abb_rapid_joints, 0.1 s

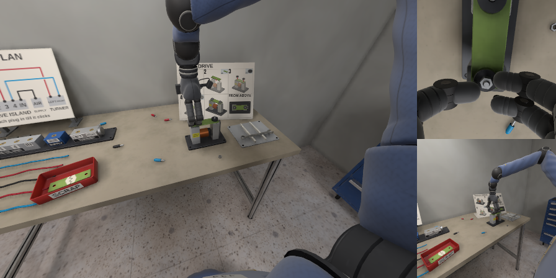R joints 141 25 -123 119 -61 36 -4, 629 -80 118, 0 0 -100, -100 -6 0, 12, tips 0 -18 158, 15 17 160, -15 16 160. Torso joints 458. Base. Head -14 40. Camera 137 -24 433, 74 -18 -64, -24 -97 0
MoveAbsJ [141.1,25.4,-123.0,118.8,-60.8,35.6,-4.1], vmax, fine, tool0;
g_MoveTo 12.4;
Set_thumb [0.0,-18.5,158.3];
Set_index [15.2,16.7,159.9];
Set_middle [-15.2,16.1,159.7];
Set_torso [458.1];
Set_base [0.0,0.0,0.0];
Set_head [-14.1,39.9];

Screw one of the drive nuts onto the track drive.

MoveAbsJ [142.8,24.8,-125.0,119.6,-58.5,36.0,-29.0], vmax, fine, tool0;
Set_thumb [0.0,-18.5,158.2];
Set_index [15.2,16.8,159.8];
Set_middle [-15.2,16.4,159.8];
